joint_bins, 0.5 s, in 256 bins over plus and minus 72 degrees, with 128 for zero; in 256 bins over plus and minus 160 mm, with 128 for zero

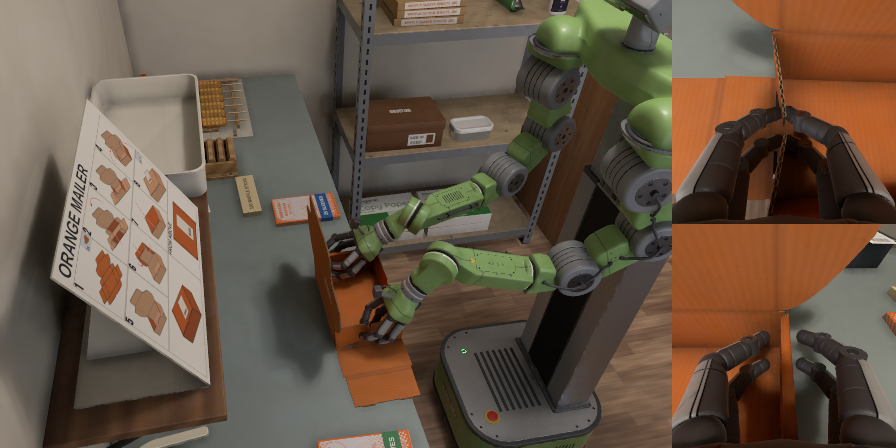R joints -22 -23 65 53 -16 -51 134, 642 -60 827, 84 -3 -54, 2 -100 7, 29, tips 19 -23 147, 18 22 147, -18 22 147, -18 -25 146. L joints -6 -28 67 63 18 -80 121, 589 165 807, 59 1 -81, 4 -100 1, 0, tips 19 5 146, 18 -9 146, -18 -7 145, -18 6 145. Torso joints 645. Base. Camera 857 988 1889, -16 -74 -66, -98 19 3

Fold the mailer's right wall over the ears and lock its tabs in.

129 127 129 129 131 127 126 65 128 128 128 128 129 128 128 128 128 128 129 128 128 128 128 128 128 128 128 0 128 128 128 128 128 128 128 128 128 128 128 128 129 128 128 128
